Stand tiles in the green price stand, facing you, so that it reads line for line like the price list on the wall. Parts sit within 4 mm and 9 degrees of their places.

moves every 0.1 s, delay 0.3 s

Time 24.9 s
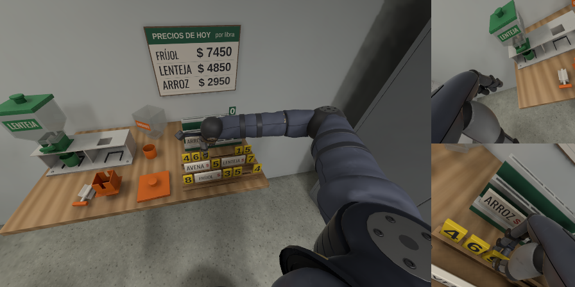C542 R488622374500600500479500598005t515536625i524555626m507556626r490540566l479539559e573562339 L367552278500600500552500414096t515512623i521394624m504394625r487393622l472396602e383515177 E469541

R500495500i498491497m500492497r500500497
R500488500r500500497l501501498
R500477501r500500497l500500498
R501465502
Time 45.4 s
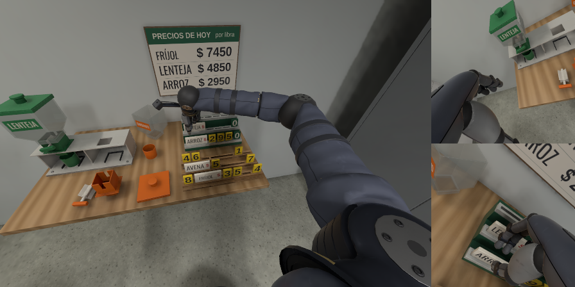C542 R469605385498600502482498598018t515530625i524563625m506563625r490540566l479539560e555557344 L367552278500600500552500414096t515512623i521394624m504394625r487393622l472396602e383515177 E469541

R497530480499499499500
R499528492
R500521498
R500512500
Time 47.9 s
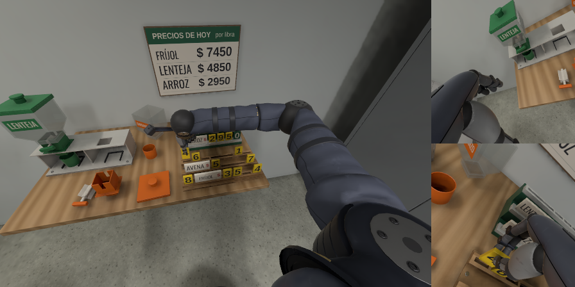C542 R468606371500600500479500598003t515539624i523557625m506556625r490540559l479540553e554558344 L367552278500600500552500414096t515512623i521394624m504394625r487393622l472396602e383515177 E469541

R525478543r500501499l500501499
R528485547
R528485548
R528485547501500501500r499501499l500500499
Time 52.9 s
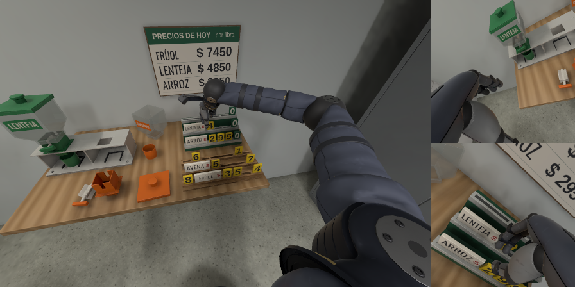C542 R487602392499600503476497597017t515531625i523563625m506563625r490540566l478540559e571556340 L367552278500600500552500414096t515512623i521394624m504394625r487393622l472396602e383515177 E469541

R486509449498501500500
R486509449
R485509449498501499500
R486511452
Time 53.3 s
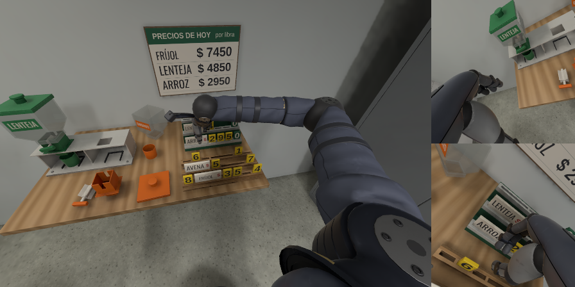C542 R481605371499600503478497597017t515531625i523563625m506563625r490540566l478540559e568557341 L367552278500600500552500414096t515512623i521394624m504394625r487393622l472396602e383515177 E469541

R487517456499501500500
R491523466499501500500
R495527481e486511501
R498526492e493510500
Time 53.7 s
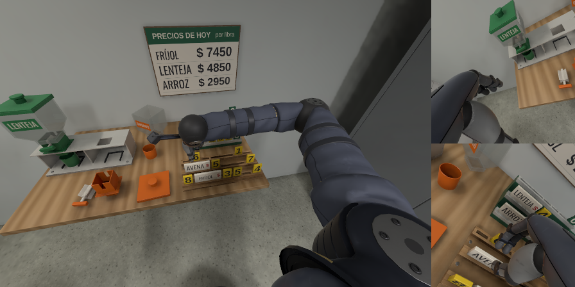C542 R475610349500600501479499598017t515531625i523563625m506563625r490540566l478540559e559560343 L367552278500600500552500414096t515512623i521394624m504394625r487393622l472396602e383515177 E469541

R499520498e498507500
R501513499e501505500
Re502502500
hold
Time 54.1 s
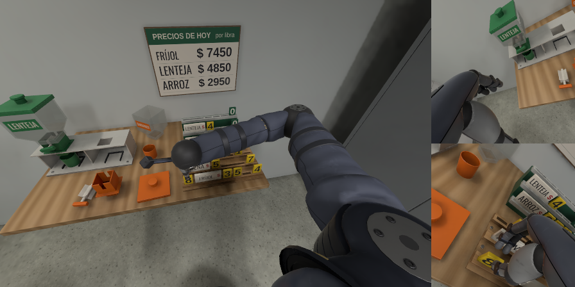C542 R473621342500600500480500598017t515531625i523563625m506563625r490540566l478540559e555564343 L367552278500600500552500414096t515512623i521394624m504394625r487393622l472396602e383516177 E469541

hold
hold
Rt500506500i500495500m500495500
hold
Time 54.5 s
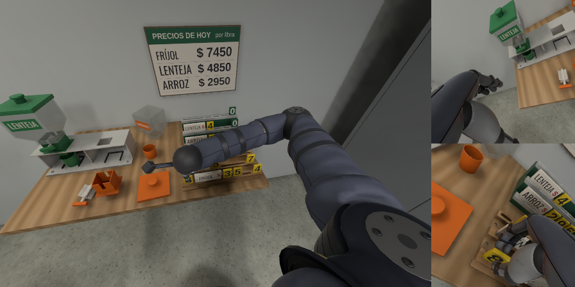C542 R473623342500600500480500598017t515531625i523563625m506563625r490540566l478540559e555565343 L367552278500600500552500414096t515512623i521394624m504394625r487393622l472396602e383515177 E469541

Rt500506500i500495500m500494500
Rt500506500i500495500m500494500
Rt500502500i500495500m500494500
Rt500504498i500498499m500498498
Rt501511496i499497498m500496497r500500499l501500499
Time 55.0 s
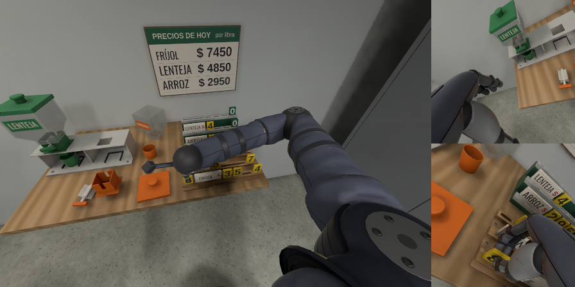C542 R473623342500600500480500598006t515536625i523558626m506557626r490540566l478540559e555565343 L367552278500600500552500414096t515512623i521394624m504394625r487393622l472396602e383515177 E469541

Rt502518493i499495497m500495496r500500497l501500497
R499495500t502518493i499493497m499493496
R499487500t502516494m499492496r500500497l501500497
R500474501r500500497
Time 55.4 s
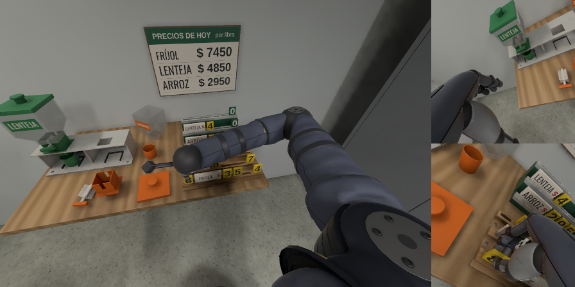C542 R473623342500600500480500598004t515538624i524556625m507556625r490540565l479540558e555565343 L367552278500600500552500414096t515512623i521394624m504394625r487393622l472396602e383515177 E469541

R501462501l500500498
R504455507r500500497l500500498
R508456518
R513464532r500501497l500501498
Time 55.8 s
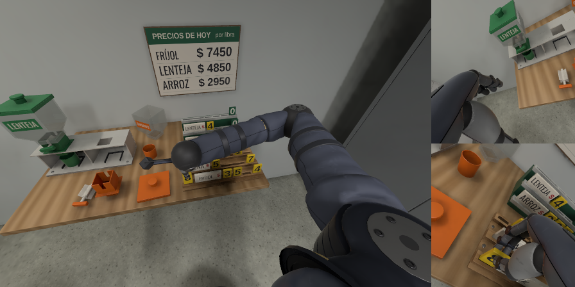C542 R473615342500600500480500598003t515538624i524556625m506556625r490540561l479540555e555560344 L367552278500600500552500414096t515512623i521394624m504394625r487393622l472396602e383515177 E469541

R517476542
R520485547501500500500
R520488549r500501499l500501499
R520489549
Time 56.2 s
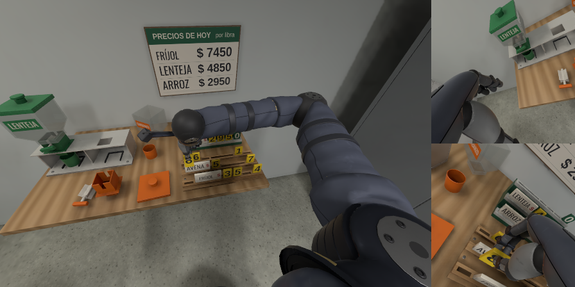C542 R478597354500600500480500598003t515538624i524556625m506556625r490541558l479541552e564553342 L367552278500600500552500414096t515512623i521394624m504394625r487393622l472396602e383515177 E469541

R520489549
R520489549r499501499
R520488549
R520488548
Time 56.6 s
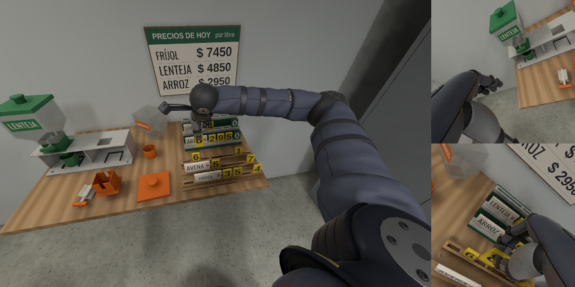C542 R486592375500600500479499598003t515538624i524556625m506556625r490541557l478542552e572552340 L367552278500600500552500414096t515512623i521394624m504394625r487393622l472396602e383516177 E469541

R520488548502500500500
R519490548
R519493549
R517506542
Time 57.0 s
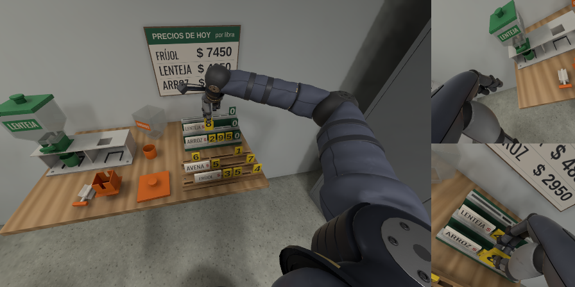C542 R494588393500600501479499598003t515538624i524556625m506556625r490542556l478542551e574552339 L367552278500600500552500414096t515512623i521394624m504394625r487393622l472396602e383516177 E469541

R513525530501500501500
R507536518
R503537507
R500530501
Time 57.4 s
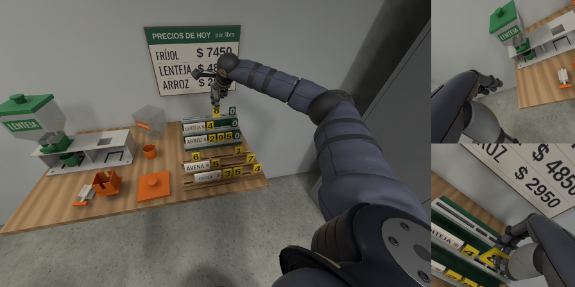C542 R502590414499600502479498598003t515538624i524556625m506556625r490542556l478542551e571553340 L367552278500600500552500414096t515512623i521394624m504394625r487393622l472396602e383516177 E469541

R499521499i498492497r500501499l500500499
R500512499
hold
hold
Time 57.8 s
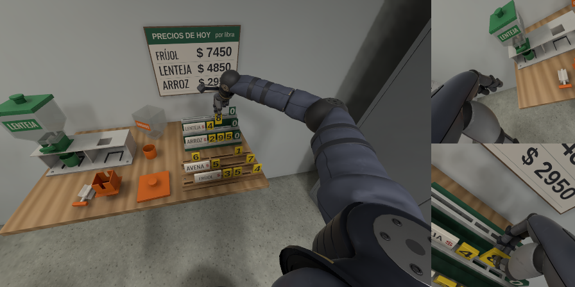C542 R503602416499600502479498598003t515538624i524556625m506556625r490542556l478542551e571558340 L367552278500600500552500414096t515512623i521394624m504394625r487393622l472396602e383515177 E469541

hold
hold
R499500500
R500501500500500501500
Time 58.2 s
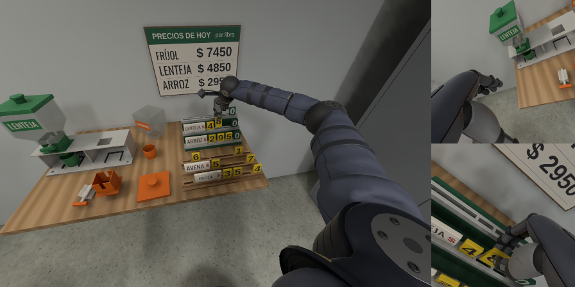C542 R503604416499600502479498598003t515538624i524556625m506556625r490543555l478542551e572559340 L367552278500600500552500414096t515512623i521394624m504394625r487393622l472396602e383515177 E469541

R501503499500499501500
R501504499500499501500
R500505500
R500505500
R500506500
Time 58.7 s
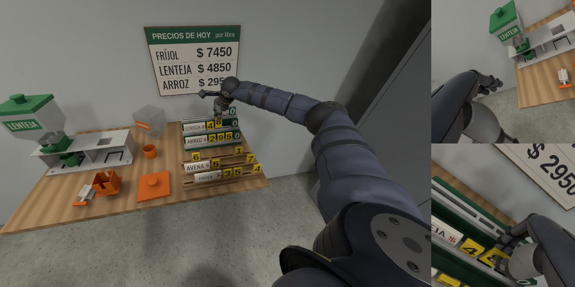C542 R503605415498600502478497598003t515538624i524556625m506556625r490543555l478542551e572559340 L367552278500600500552500414096t515512623i521394624m504394625r487393622l472396602e383515177 E469541

R500506500
R500506500
R500505500
R500505500
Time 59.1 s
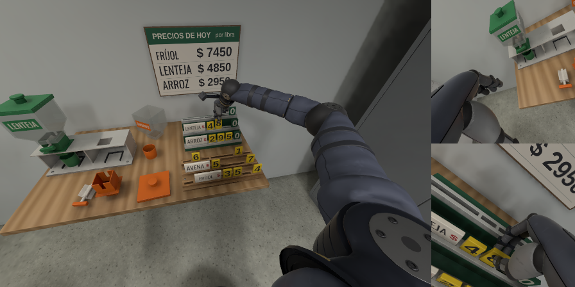C542 R503608416498600502479497598003t515538624i524556625m506556625r490543555l478542551e572560340 L367552278500600500552500414096t515512623i521394624m504394625r487393622l472396602e383515177 E469541

hold
hold
hold
Rt501508498i499496499m500496499
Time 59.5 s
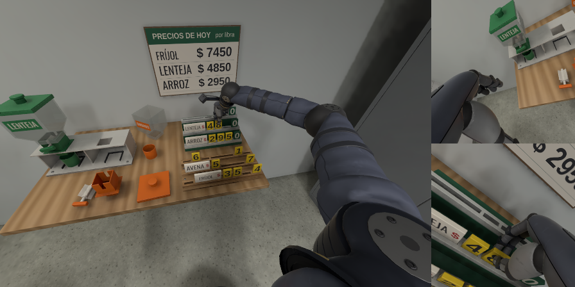C542 R503610416498600502478497598003t515538624i524556625m506556625r490543555l478542551e572561340 L367552278500600500552500414096t515512623i521394624m504394625r487393622l472396602e383515177 E469541

Rt500501500i500499500m500499500
Rt500499500i500501500m500501500
Rt500498500i500503500m500503500
Rt500497499i500504499m500504499
Rt500495500i500505500m500504500r500499502l500499501
Ri500503500m500503500r500498506l501498505
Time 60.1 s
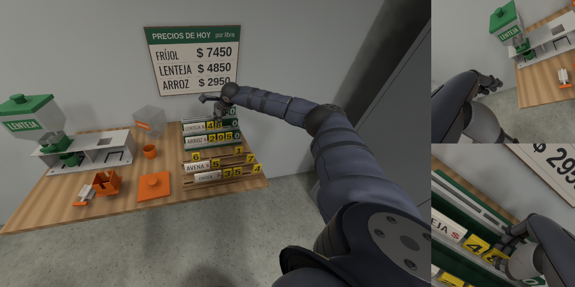C542 R503610416498600502478497598006t515536625i524558625m507558626r490543555l478542551e572561340 L367552278500600500552500414096t515512623i521394624m504394625r487393622l472396602e383515177 E469541

Rr500499504l501499504
R500495499r500497504l501498503
R500487499r500498504l501499504
R499480491
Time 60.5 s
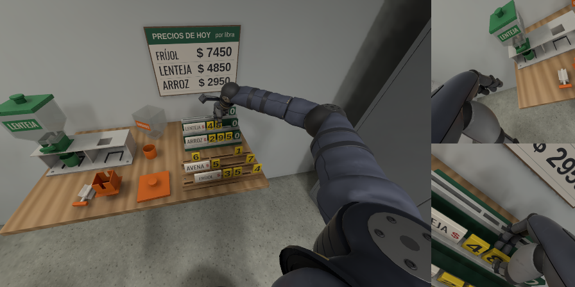C542 R503610416498600502478497598016t515532624i524563625m507562625r490541560l478540554e572561340 L367552278500600500552500414096t515512623i521394624m504394625r487393622l472396602e383515177 E469541

R498477477l500501503
R498484463r500501502l500500502e519491493
R497498453l500500501e520495492
R497509447499500499500
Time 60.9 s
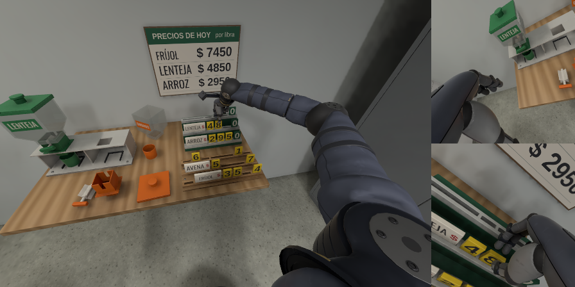C542 R502604413498600502479497598016t515531625i524563625m507563625r490539564l479539558e575558339 L367552278500600500552500414096t515512623i521394624m504394625r487393622l472396602e383515177 E469541

R497513446498501499500
R496512447498501499500
R495513446
R496515448498500499500
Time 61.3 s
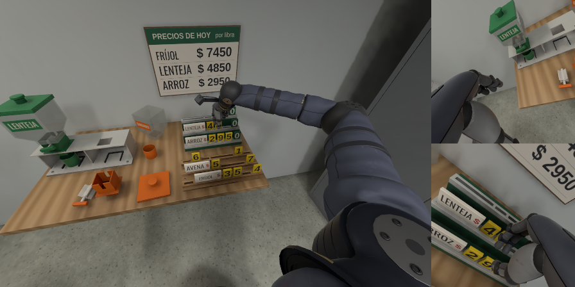C542 R501603393498600503479497598016t515531625i524563625m507563625r490540565l479539559e583558335 L367552278500600500552500414096t515512623i521394624m504394625r487393622l472396602e383515177 E469541

R497520452498500499500
R497525463
R498530478
R499528491
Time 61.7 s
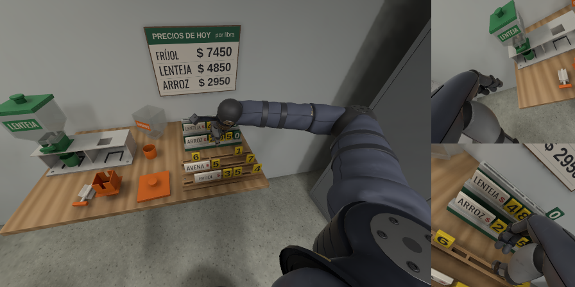C542 R500609371499600501479499598016t515531625i524563625m507563625r490540566l479539559e586560334 L367552278500600500552500414096t515512623i521394624m504394625r487393622l472396602e383515177 E469541

R500522497
R500513499
R500505500
hold
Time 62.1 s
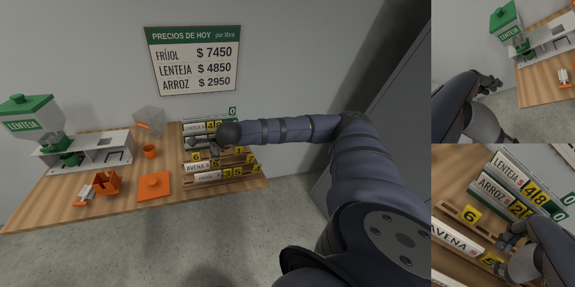C542 R499620362500600500480500598016t515531625i524563625m507563625r490540566l479539559e586564334 L367552278500600500552500414096t515512623i521394624m504394625r487393622l472396602e383515177 E469541

hold
Rt500505500i500497500m500496500
Ri500496500m500495500
Rt500505500i500496500m500495500
Rt500505500i500496500m500495500
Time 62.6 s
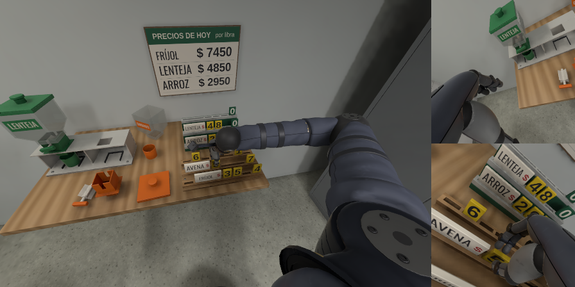C542 R499623362500600500480500598016t515531625i524562625m507562625r490540566l479539559e585564334 L367552278500600500552500414096t515512623i521394624m504394625r487393622l472396602e383515177 E469541

Rt500505500i500496500m500495500
Rt500500499i500495500m500500499
Rt500506498i499499499m499497498
Rt501512496i499497498m499495497r500500498l500500498
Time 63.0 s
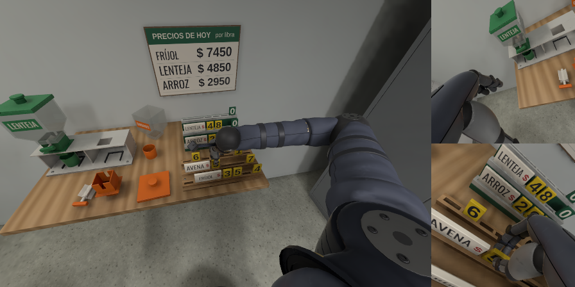C542 R499623362500600500479500598006t515537625i524558625m507557626r490540566l479539559e585564334 L367552278500600500552500414096t515512623i521394624m504394625r487393622l472396602e383515177 E469541

Rt502518494i498495498m499492497r500500497l501500497
Rt502517494i498493498r500500497
R500498500m500491496r500500497l501501497
R500490500i499493497r500500497
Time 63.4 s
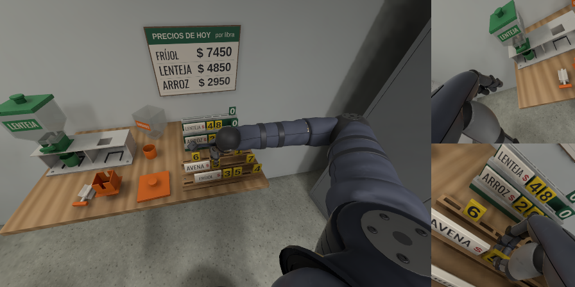C542 R499623362500600500479500598004t515538624i524557625m506556625r490540564l479539558e585564334 L367552278500600500552500414096t515512623i521394624m504394625r487393622l472396602e383515177 E469541

R500480500r500500497l500500498
R501466504r500501497l500500498e502484500
R503456510
R506457524t501516494r500501498l500501498
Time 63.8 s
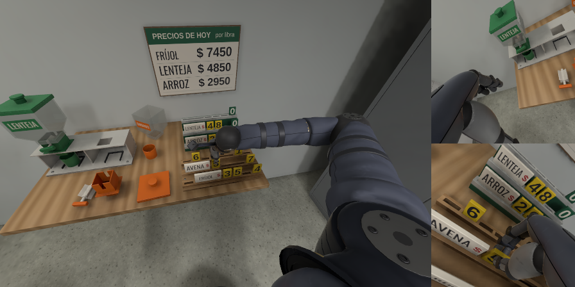C542 R499618362499600500479500598003t515538624i523556625m507556625r490540560l479540555e586563334 L367552278500600500552500414096t515512623i521394624m504394625r487393622l472396602e383515177 E469541

R510466537
R512475548
R513481552501500500500r500501499l500501499
R513484553
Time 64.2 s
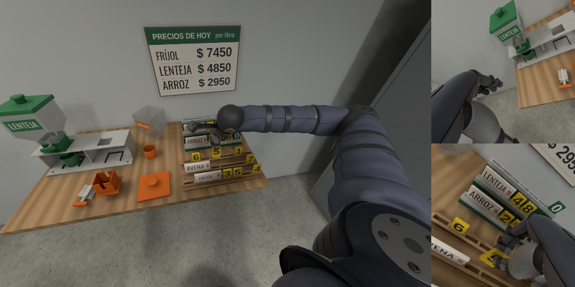C542 R501603369500600500480500598003t515538624i523557625m507556625r490541558l479540552e587557333 L367552278500600500552500414096t515512623i521394624m504394625r487393622l472396602e383516177 E469541

R513484553502500500500
R513484552r499501499
R513486552
R512497549
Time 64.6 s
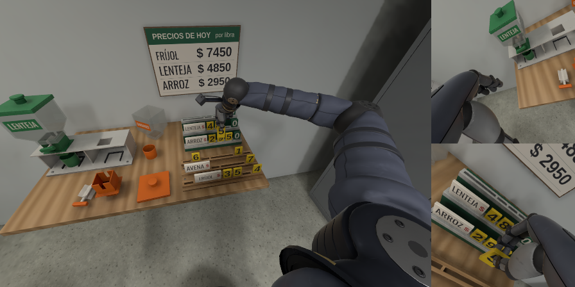C542 R506595391500600500479500598003t515538624i524557625m507556625r490542557l478541551e585555334 L367552278500600500552500414096t515512623i521394624m504394625r487393622l472396602e383516177 E469541

R510511543502500501500
R507525527
R503532511
R500528502
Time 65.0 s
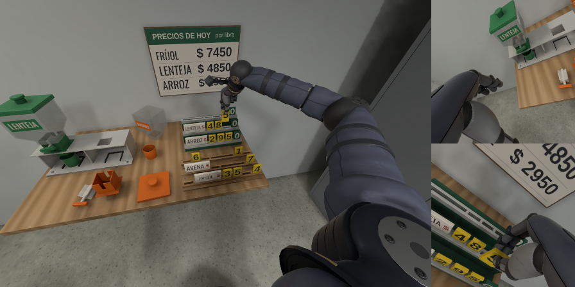C542 R511592413500600501479499598003t515538624i524557625m507556625r490542556l478542551e578555338 L367552278500600500552500414096t515512623i521394624m504394625r487393622l472396602e383516177 E469541

R500519500
R500510499
hold
hold
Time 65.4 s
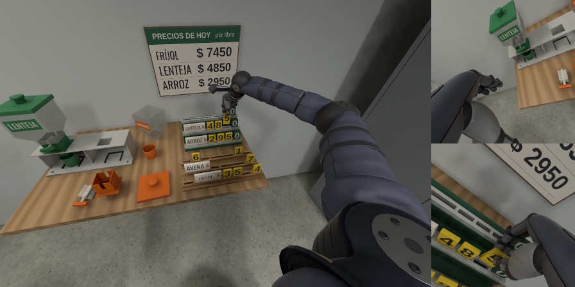C542 R513603418499600502479497598003t515538624i524557625m507556625r490542556l478542551e578559338 L367552278500600500552500414096t515512623i521394624m504394625r487393622l472396602e383516177 E469541

hold
R500500500500499499500
R500502500500497499500
R500503499500497500500
R501504499500498500500
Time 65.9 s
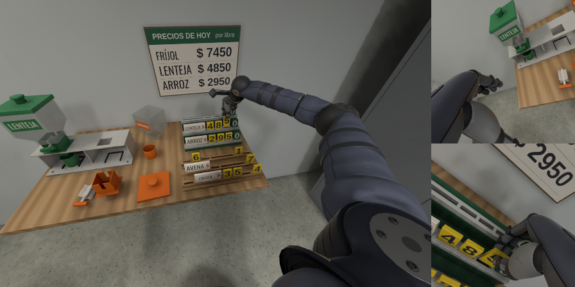C542 R513605418499600503479497598003t515538624i524557625m507556625r490542556l478542551e578559338 L367552278500600500552500414096t515512623i521394624m504394625r487393622l472396602e383516177 E469541

R500505500
R500506500
R500506500
R500505500
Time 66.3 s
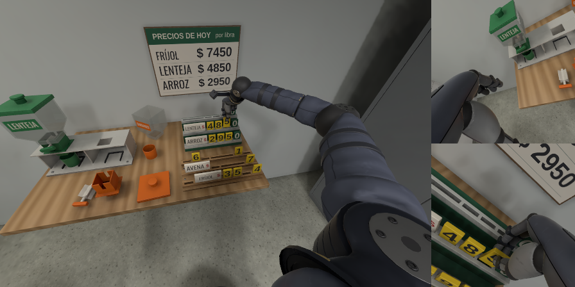C542 R513606418500600503476497597003t515538624i524557625m507556625r490542556l478542551e578560337 L367552278500600500552500414096t515512623i521394624m504394625r487393622l472396602e383516177 E469541

R500505500
R500506500
R500505500
hold
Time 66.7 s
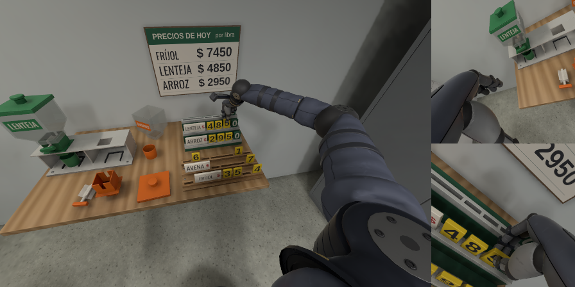C542 R513609418500600503476497597003t515538624i524557625m507556625r490542556l478542551e578561337 L367552278500600500552500414096t515512623i521394624m504394625r487393622l472396602e383516177 E469541

hold
Rt500512496i499495498m499494497
Rt500504499i500498499m500498499
Rt500499500i500501500m500501500
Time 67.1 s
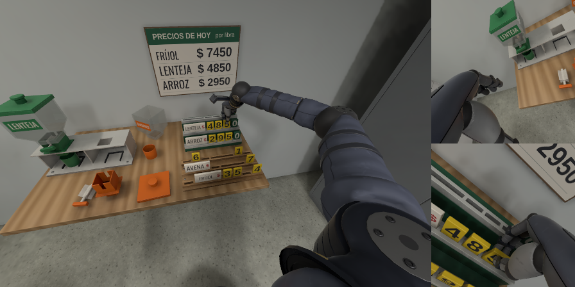C542 R513610418500600503476497597004t515537625i524557625m507557625r490542556l478542551e578561338 L367552278500600500552500414096t515512623i521394624m504394625r487393622l472396602e383516177 E469541

Rt500498500i500502500m500502500
Rt500497500i500503500m500503500
Rt500496500i500504500m500504500
Rt500495500i500504500m500505500r500500503l500499501
Ri500502500r500499504l501498505
Rr500498507l500499504
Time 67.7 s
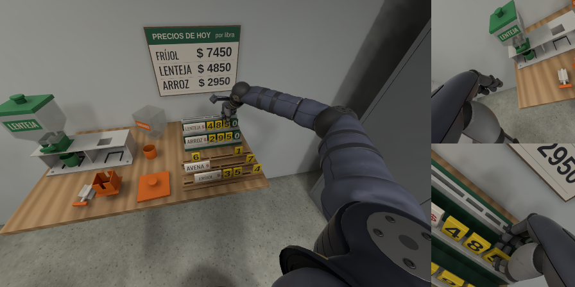C542 R513610418500600503476497597011t515534625i524560625m507560625r490542556l478542551e578561337 L367552278500600500552500414096t515512623i521394624m504394625r487393622l472396602e383516177 E469541

Rm499500500r500500504
R500498500r500501503l500500502
R500491499r500500502
R499483497r500500502l501500502
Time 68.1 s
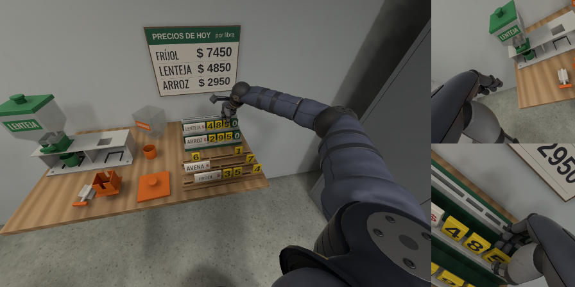C542 R513610418500600503476497597017t515531625i524563625m507563625r490541562l478540555e578561337 L367552278500600500552500414096t515512623i521394624m504394625r487393622l472396602e383516177 E469541

R496477486
R492476473r500499501l500500502
R489487460r500499501l500500501e514492494
R486500453499501500500e515496493
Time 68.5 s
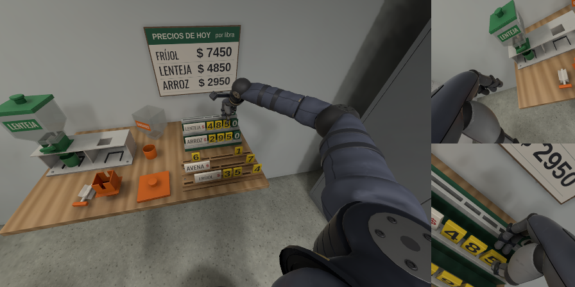C542 R512604415500600503476497597017t515531625i524563625m506563625r490541565l478540558e579559337 L367552278500600500552500414096t515512623i521394624m504394625r487393622l472396602e383516177 E469541

R485508449l501499501e511500494
R485509449499501500500e508501496
R485509449499501500500
R484508449498501500500
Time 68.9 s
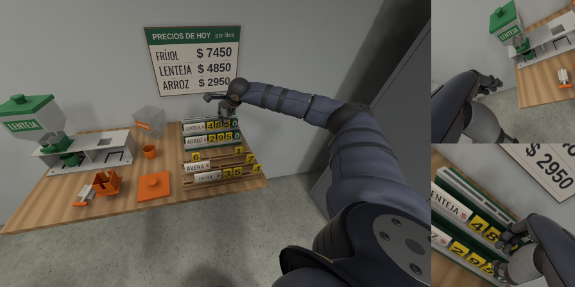C542 R507602396500600503476497597017t515531625i524563625m506563625r490540566l478540559e585557334 L367552278500600500552500414096t515512623i521394624m504394625r487393622l472396602e383515177 E469541

R484509449
R485509449499501500500
R485509449
R485509449499501499500
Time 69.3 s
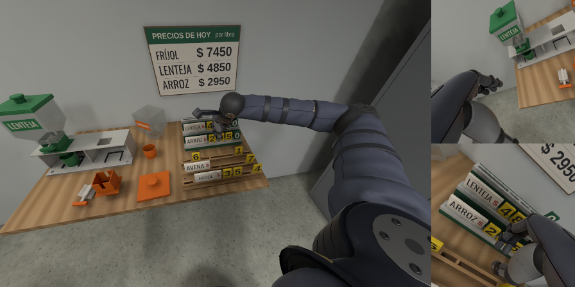C542 R500605375500600502478498597017t515531625i524563625m506563625r490540566l479539560e586558334 L367552278500600500552500414096t515512623i521394624m504394625r487393622l472396602e383515177 E469541

R486513453498501499500
R487519459
R492526474
R496528487
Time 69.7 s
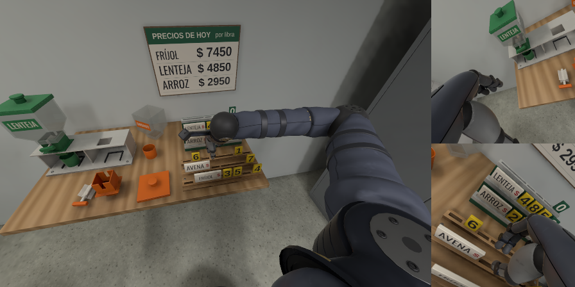C542 R494610353500600501480499598017t515531625i524563625m506563625r490540566l479539560e581560337 L367552278500600500552500414096t515512623i521394624m504394625r487393622l472396602e383515177 E469541

R499524496
R500517499
hold
R500502500
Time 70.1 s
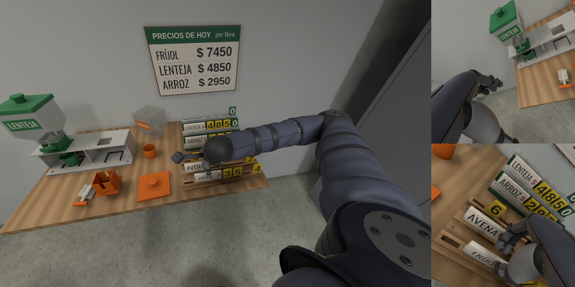C542 R492620346500600500480500598017t515531625i524563625m506563625r490540566l479539560e576565338 L367552278500600500552500414096t515512623i521394624m504394625r487393622l472396602e383515177 E469541

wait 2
Rt500506500i500496501m500495500
hold
Rt500506500i500495500m500495500
Rt500505500i500493500m500495500
